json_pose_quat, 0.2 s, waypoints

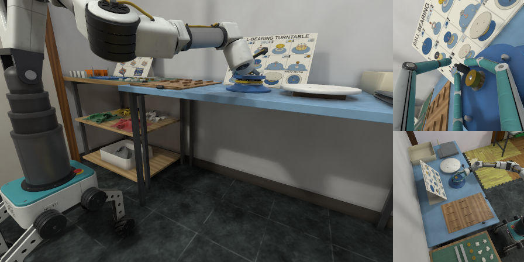R 624 -650 873, 98 17 -13, -12 -4 -99, 30, tips 0 -24 201, 18 10 201, -19 8 200. Base. Camera -275 -918 879, 81 49 -33, 52 -85 2
{"arm": {"position": [0.624, -0.650, 0.873], "rotation": [0.501, -0.579, 0.478, -0.429], "gripper": 0.030, "thumb": [0.000, -0.024, 0.201], "index": [0.018, 0.010, 0.201], "middle": [-0.019, 0.008, 0.200]}, "base": [0.000, 0.000, 0.000]}

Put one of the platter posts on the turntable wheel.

{"arm": {"position": [0.620, -0.650, 0.876], "rotation": [0.502, -0.579, 0.477, -0.431], "gripper": 0.031, "thumb": [0.000, -0.023, 0.200], "index": [0.018, 0.011, 0.200], "middle": [-0.019, 0.012, 0.200]}}
